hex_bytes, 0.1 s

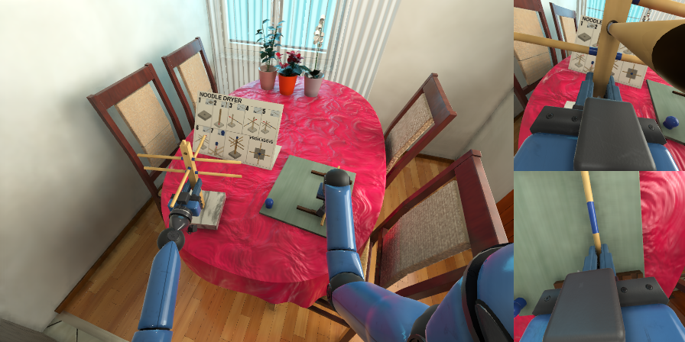R 281 743 573, 15 93 33, 91 0 -41, 8. L -219 615 562, 12 -2 99, 99 0 -12, 23. Base. Head -14 45. Camera 782, 0 70 71, 100 0 0

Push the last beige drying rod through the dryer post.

8367DD70982180D80DFEF800800800800800800FFF800800800800800
